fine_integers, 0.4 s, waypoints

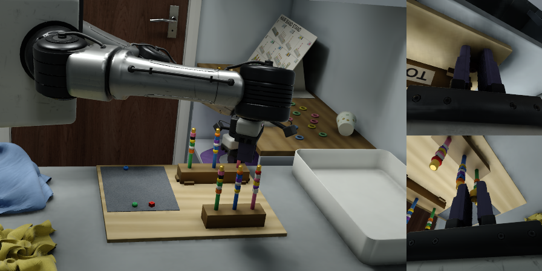R 510 -152 226, 0 0 -100, -64 -77 0, 11. L 668 165 25, 0 0 -100, 100 9 0, 15. Base. Camera -179 -1295 831, 41 82 -39, 91 -40 11
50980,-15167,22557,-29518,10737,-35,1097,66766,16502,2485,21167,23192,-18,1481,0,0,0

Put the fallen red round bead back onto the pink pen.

50979,-15165,22560,-29517,10738,-34,719,66759,16494,4236,20966,23374,-18,877,2,-6,1
